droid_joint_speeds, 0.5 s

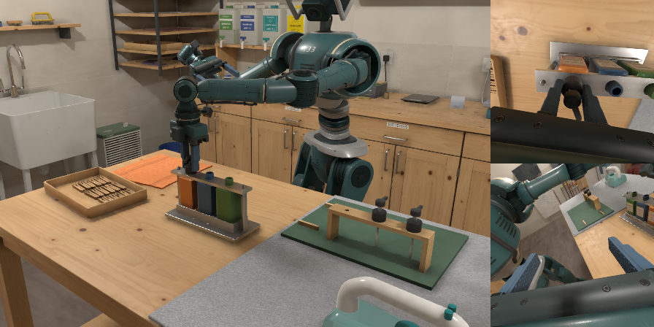R joints 51 32 -31 101 -58 87 -37, 393 -53 316, -36 88 -32, 93 31 -22, 110. L joints 85 33 -82 53 -97 92 -138, 607 300 147, -1 0 -100, -39 92 0, 31. Torso joints 480. Base. Camera 883 1449 565, -33 -88 -33, -93 36 -1

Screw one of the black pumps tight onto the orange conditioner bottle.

[0.00, 0.00, 0.00, 0.00, 0.00, 0.00, 0.00, 0.00, 0.00, 0.01, -0.01, 0.01, 0.02, -0.01, -0.81, 0.80, 0.000, 0.000, 0.000, 0.000]
